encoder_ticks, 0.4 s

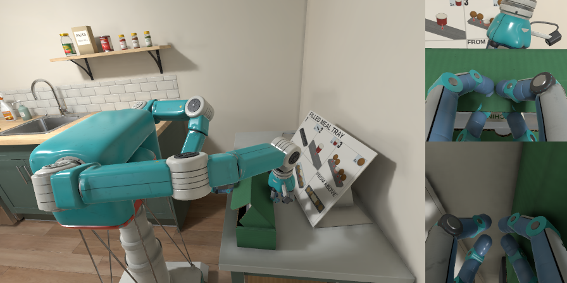R joints 95 22 -91 43 -64 71 84, 614 -66 77, 3 23 -97, -66 73 16, 18, tips 0 -16 123, 12 0 122, 0 16 123, -15 0 123. L joints 107 3 -116 105 -164 108 95, 472 -49 137, 99 -11 1, -8 -70 71, 2, tips 0 9 117, 12 0 118, 0 -6 123, -6 0 123. Torso joints 378. Base. Camera 472 -659 584, -11 90 -42, 99 7 -11
3126,2302,1018,2533,1316,2861,3000,18,0,-16,123,12,0,122,0,16,123,-15,0,123,3270,2080,727,3248,180,3277,3133,2,0,9,117,12,0,118,0,-6,123,-6,0,123,378,0,0,2048

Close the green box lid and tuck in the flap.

3125,2304,1016,2543,1316,2860,3010,20,0,-16,123,33,0,127,0,17,124,-16,0,123,3271,2092,732,3249,194,3245,3123,0,0,-4,108,-15,0,99,0,31,88,28,0,89,377,0,0,2048
